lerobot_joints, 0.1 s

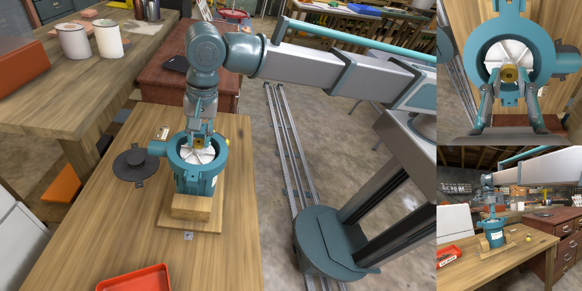R joints -12 97 160 160 0 -98 101, 806 161 242, 0 0 -100, 100 2 0, 28. Torso joints 674. Base. Camera 777 561 607, -4 -73 -69, -99 -5 11
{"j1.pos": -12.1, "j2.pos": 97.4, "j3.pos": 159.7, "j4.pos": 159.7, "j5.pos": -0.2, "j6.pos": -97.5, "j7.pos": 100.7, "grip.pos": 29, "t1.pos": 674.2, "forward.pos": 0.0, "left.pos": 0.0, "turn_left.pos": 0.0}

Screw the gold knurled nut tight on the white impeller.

{"j1.pos": -12.2, "j2.pos": 97.4, "j3.pos": 158.9, "j4.pos": 158.9, "j5.pos": -0.1, "j6.pos": -97.4, "j7.pos": 114.0, "grip.pos": 0, "t1.pos": 674.2, "forward.pos": 0.0, "left.pos": 0.0, "turn_left.pos": 0.0}
